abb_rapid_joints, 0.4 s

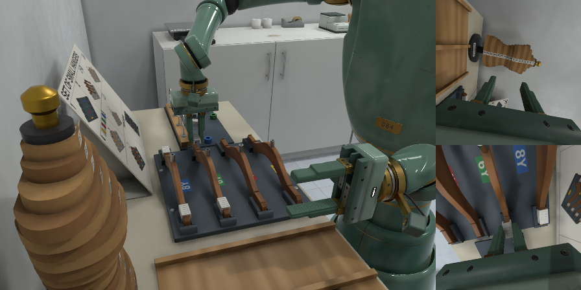R joints 78 63 -95 103 102 -85 -2, 437 -346 74, 0 0 -100, 93 -36 0, 17. L joints 38 37 -69 111 -34 -52 15, 540 78 189, 93 -36 0, 0 1 100, 52. Torso joints 355. Base. Camera 869 322 487, -53 -70 -49, -80 60 0
T_ROB_R: MoveAbsJ [78.4,63.0,-95.4,102.6,101.6,-84.6,-2.5], vmax, fine, tool0;
T_ROB_R: g_MoveTo 17.1;
T_ROB_L: MoveAbsJ [38.4,36.8,-68.7,111.0,-34.4,-51.9,15.4], vmax, fine, tool0;
T_ROB_L: g_MoveTo 52.1;
Set_torso [354.6];
Set_base [0.0,0.0,0.0];

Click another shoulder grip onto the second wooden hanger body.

T_ROB_R: MoveAbsJ [77.8,63.1,-95.3,102.6,100.7,-83.6,-2.8], vmax, fine, tool0;
T_ROB_R: g_MoveTo 8.9;
T_ROB_L: MoveAbsJ [38.4,36.8,-68.7,111.0,-34.5,-51.8,15.4], vmax, fine, tool0;
Set_base [0.0,0.2,0.0];
